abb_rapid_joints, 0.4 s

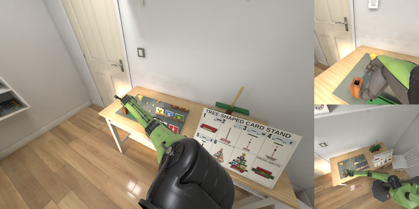R joints 37 34 60 -61 80, 654 -544 106, 50 5 -87, 14 -99 2, 51, tips 15 14 124, 24 80 125, 7 80 125, -10 40 66. Torso joints 684. Base. Head -60 39. Camera 92 -75 671, 39 -68 -63, -87 -49 0
MoveAbsJ [36.5,33.8,60.2,-61.2,80.1], vmax, fine, tool0;
g_MoveTo 51.1;
Set_thumb [15.1,13.9,123.9];
Set_index [23.5,79.6,125.1];
Set_middle [6.7,80.4,125.2];
Set_ring [-9.9,40.2,66.0];
Set_torso [684.3];
Set_base [0.0,0.0,0.0];
Set_head [-60.3,38.8];

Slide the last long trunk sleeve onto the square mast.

MoveAbsJ [39.5,31.7,49.0,-50.3,79.9], vmax, fine, tool0;
g_MoveTo 51.2;
Set_thumb [15.2,13.6,123.9];
Set_index [23.5,79.8,125.1];
Set_middle [6.6,80.0,124.5];
Set_ring [-9.9,40.2,66.1];
Set_base [0.1,0.0,0.0];
Set_head [-60.2,38.8];
